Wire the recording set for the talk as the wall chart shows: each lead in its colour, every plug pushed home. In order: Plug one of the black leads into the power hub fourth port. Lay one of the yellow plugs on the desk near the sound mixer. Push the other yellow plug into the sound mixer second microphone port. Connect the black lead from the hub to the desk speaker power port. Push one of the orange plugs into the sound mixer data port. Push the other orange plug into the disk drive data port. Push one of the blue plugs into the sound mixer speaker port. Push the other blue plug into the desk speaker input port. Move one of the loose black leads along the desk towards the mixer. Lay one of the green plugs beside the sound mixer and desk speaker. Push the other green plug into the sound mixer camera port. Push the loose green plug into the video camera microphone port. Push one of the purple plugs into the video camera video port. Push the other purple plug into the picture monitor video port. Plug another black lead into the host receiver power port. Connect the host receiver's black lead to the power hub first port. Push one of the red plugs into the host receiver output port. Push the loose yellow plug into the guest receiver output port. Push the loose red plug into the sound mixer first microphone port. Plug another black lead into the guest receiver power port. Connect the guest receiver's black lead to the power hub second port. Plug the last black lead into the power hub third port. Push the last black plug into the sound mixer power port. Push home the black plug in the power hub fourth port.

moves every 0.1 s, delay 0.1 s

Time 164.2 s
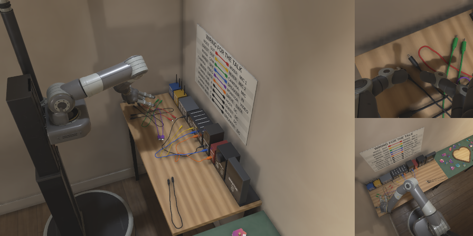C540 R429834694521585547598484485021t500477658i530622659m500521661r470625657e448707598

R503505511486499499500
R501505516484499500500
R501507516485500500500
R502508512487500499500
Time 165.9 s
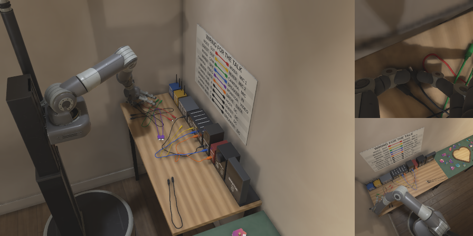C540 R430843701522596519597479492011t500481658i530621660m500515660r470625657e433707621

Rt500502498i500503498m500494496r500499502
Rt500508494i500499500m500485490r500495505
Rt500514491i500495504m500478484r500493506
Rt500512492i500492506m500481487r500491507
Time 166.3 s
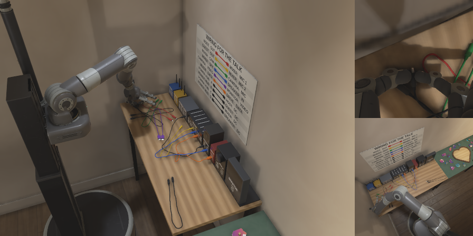C540 R430843701523595519597479492005t500483657i530622660m500511659r470624658e433707621

Rt500511494i500492506m500484491r500492506
Rt500508496i500492506m500489495r500492506
Ri500492505r500492505
Rt500507496i500492505r500492505
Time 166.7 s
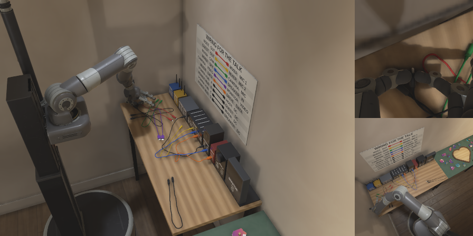C540 R430843701523595519597479492005t500484657i530612667m500511659r470613666e433707621

Ri500492505r500492505
Ri500492505r500492505
Ri500492504r500493504
hold
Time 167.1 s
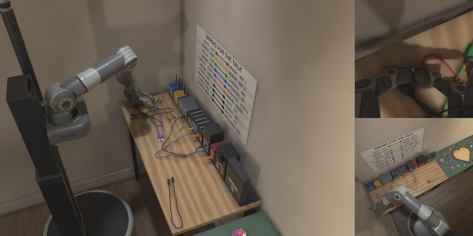C540 R430843701523595519597479492005t500484657i530602674m500511660r470602673e433707621

Rt500508496m500487493
Ri500497501r500498501
Rt500507497i500499500m500489494r500499500
Rt500502498i500510495m500496497r500509495
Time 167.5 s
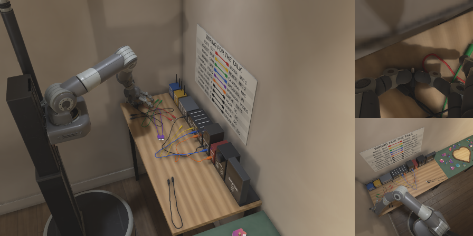C540 R430843701523595519597478492004t500484658i530597676m500511660r470599675e433707621

Rt500495499i500517491m500506499r500521487
Rt500492500i500522487m500511500r500522485
Rt500491501i500516489m500512501r500516488
Ri500512490m500507501r500508493
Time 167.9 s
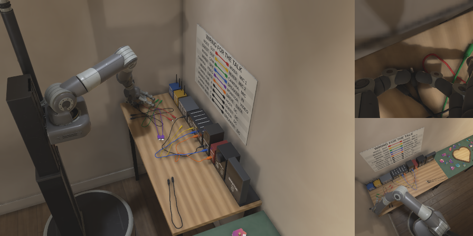C540 R430843701523595519597479492012t500481657i530612667m500516659r470617664e433707621

Rt500495501i500507494
Rt500496501
R500498499
R500493497t500497502
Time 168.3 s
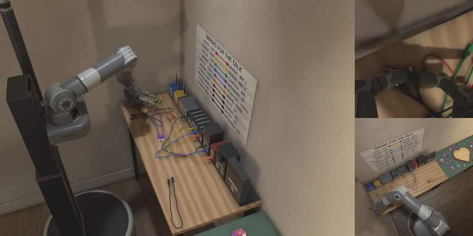C540 R430843701523595519597479492024t500476657i530624657m500523660r470624657e433706621

R499486493t500499501
R498480486t500501500
R499479483
R500484485t500502500
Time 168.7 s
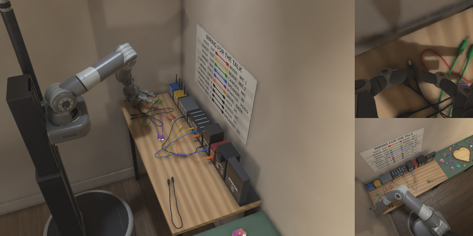C540 R429837698523595519597478492026t500473658i530625657m500523660r470625657e433700619

R499491490t500501500
hold
hold
hold
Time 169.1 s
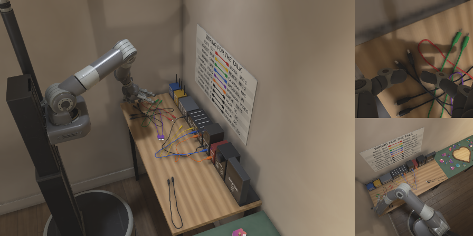C540 R429833693523595520597478492025t500475658i530625657m500523660r470625657e434695615

R501506507499503501500m500499500
R501513514499507501500t500503499i500498501m500495498r500498502
R501518514499507500500t500502499i500499500m500497499r500499500
R500518510500505500500t500505498i500497503m500492497r500497502
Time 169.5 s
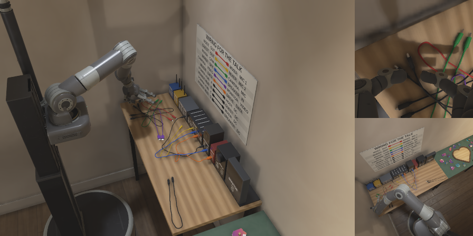C540 R430836696523596517597479487023t500475658i530624658m500521660r470625657e433698618

R500515505t500501500i500502499m500498500r500501499
R501510502501501500500i500502499m500502502r500503497
R500506500t500499501r500503497
R500503500m500503501r500505496
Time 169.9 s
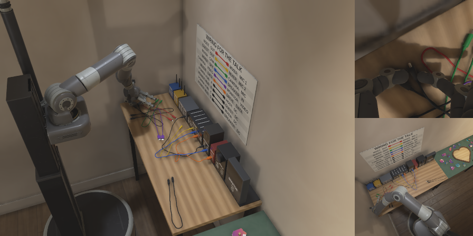C540 R430843699523596516596480482017t500478657i530624658m500518660r470620661e431705622

Rr500505496
R500501500
Rt500504501m500496500r500504497
Rm500495500
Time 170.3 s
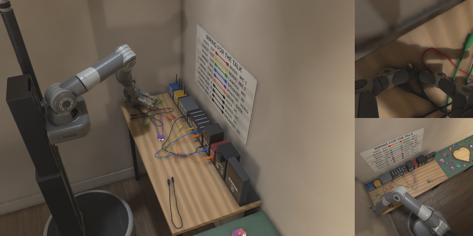C540 R430843699523596516596480482019t500478657i530625657m500520660r470623659e431705622

Rt500504501m500495500
Rt500504500m500495500
Rm500495500
Rt500501499i500499500m500496498
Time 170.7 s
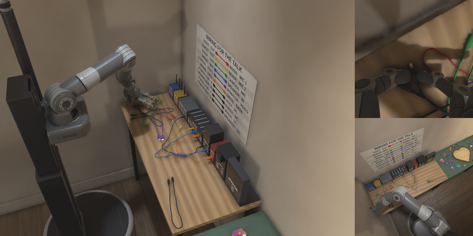C540 R429843699523596516596480482010t500482658i530625657m500515660r470624658e431705622

Rt500506496i500496503m500487492r500498502
Rt500512492i500493506m500479485r500494505
Rt500514491i500492506m500478485r500491508
Rt500515491i500492506m500478486r500491507
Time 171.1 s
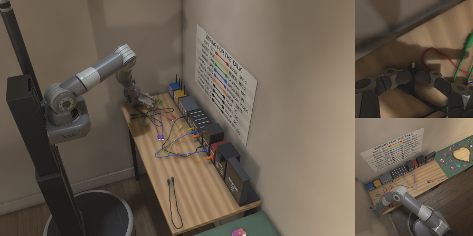C540 R430843699523596516596480482005t500483657i530621660m500512659r470622660e431705622

Rt500512494i500492506m500483491r500492506
Rt500508495i500492505m500488494r500491506
Rt500507496i500492505m500489495r500496503
R500499500i500492505
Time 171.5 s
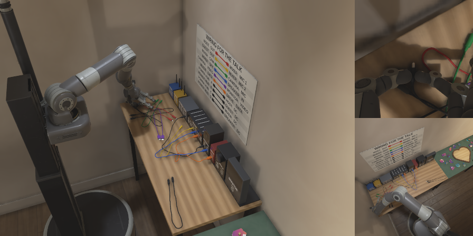C540 R430843699523596516596480482005t500484658i530611667m500512659r470608671e431705622

R500491500501501500500t500508495i500492505m500488493r500503498
R500481499502502499500t500507496i500492505m500489494
R501470498503502499500i500492504
R502462496504503499500
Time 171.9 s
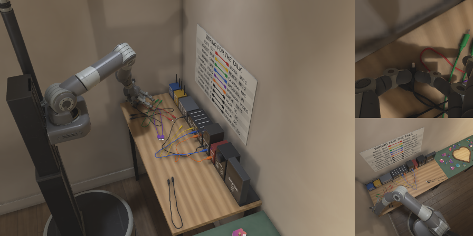C540 R430839699524595518596479480005t500484658i530601673m500512660r470605672e431701621

R507458491507502499500t500508495m500488493
R511458486509500500500t500510494i500498501m500485491e509460469
R515461481511499500500t500511493m500483489e513464462
R518466480512498500500t500513492m500480487e514470457
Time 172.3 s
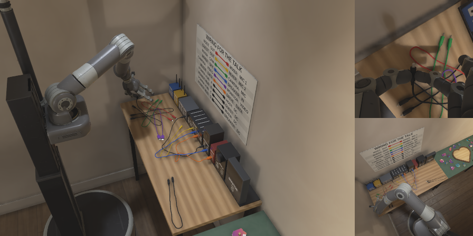C540 R433819695526592529595481476005t500484658i530595676m500512660r470605672e434681608

R518472479512497500500t500514491m500478486e515479454
R517474480511496500500t500516489m500476483e517486451
R518475479512496500500
R520473477513497501500t500518489m500475483
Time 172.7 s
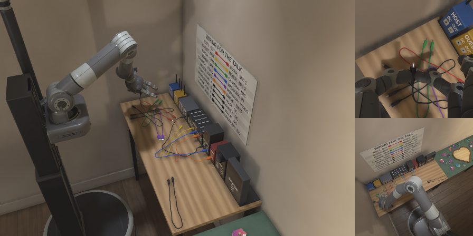C540 R441806686524585546596485477004t500484658i530595676m500511660r470605672e441674586

R522470476513498501500e511492441
R523468475513498500500e504489442
R521467475513499500500e504495439
R521465476512502501500e502500437
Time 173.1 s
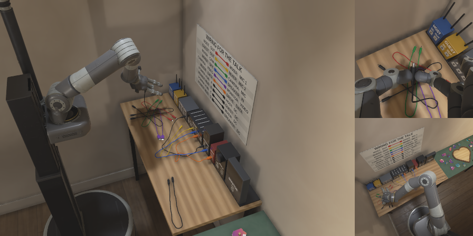C540 R449794677523576560597489478004t500485658i530595676m500512660r470605672e443670567

R521464477510504501500e497499443
R519462478509505500500
R517460481507508500500
R515459483506510500500
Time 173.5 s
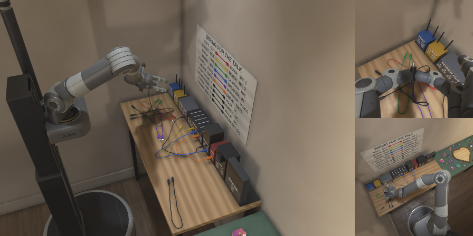C540 R458777667526567570596493472004t500485659i530595676m500512660r470605672e441667543

R512457486505510500500
R510455489505510500500
R507454492505511500500
R505454494505511499500
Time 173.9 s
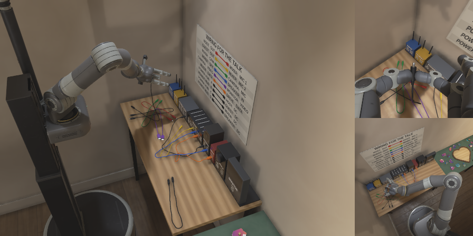C540 R463758660536561570590496457004t500485659i530595676m500512660r470605672e429656534

R504453497505511498500e464473496
R503452498505510499500e460473500
R501452498505510499500e455471505
R500452499504511498500e451472509
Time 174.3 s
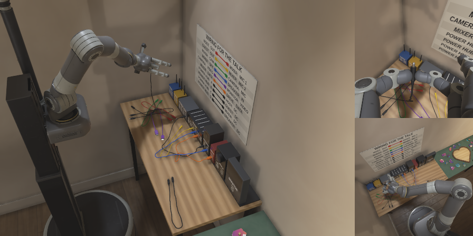C540 R465737658548556567582499442004t500485659i530595676m500512660r470605672e411642532

R499453501504511498500
R499453502505510498500e460485504
R499453502504510498500e473492497
R500452501504510498500
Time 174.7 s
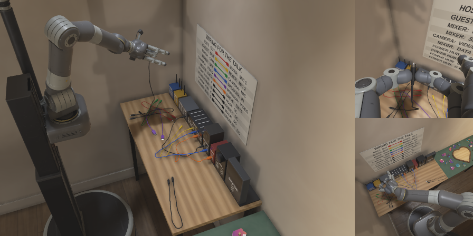C540 R465716658560550562571501430004t500485659i530595676m500512660r470605672e390632536

R499452501504510497500
R498452502504511497500
R498454502504510497500
R499459502503509497500
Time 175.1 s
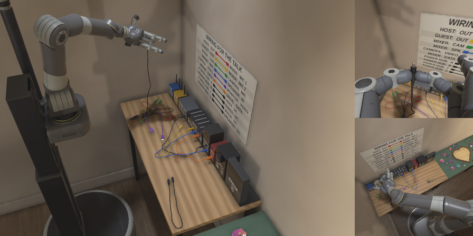C540 R465695658571545554559504419004t500485659i530595676m500512660r470605672e382630534

R500467501502508498500
R500476501502506498500
R500487501
Rt500515490i500498501m500479487
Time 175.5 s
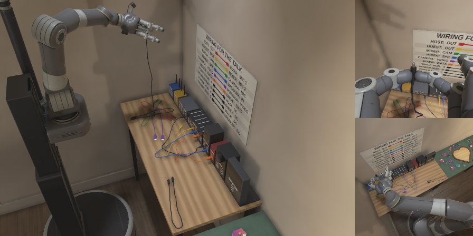C540 R464680659578541547550505413004t500485659i530595676m500512660r470605672e381630534

Rt500511492i500495502m500484491r500501499
Rt500509494i500496501m500488494
Ri500499500r500502498
Ri500502499r500505497
